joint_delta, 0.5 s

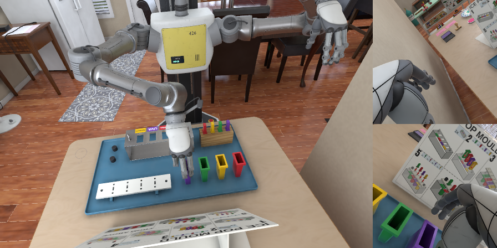R joints 90 45 -79 80 -114 66 -119, 734 -79 843, 0 0 -100, 100 0 0, 74, tips 11 5 134, 26 96 135, 6 95 135, -10 44 71. L joints 51 85 -7 122 86 -99 47, 539 406 1086, 0 0 -100, -100 0 0, 104, tips 9 10 133, 25 -112 135, 7 -113 135, -11 -113 131. Torso joints 541. Base. Camera 1146 -93 1403, -73 5 -68, 12 99 -6

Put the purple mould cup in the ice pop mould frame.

R489495494501487490509462t502513500i500485500m500488500r500500499
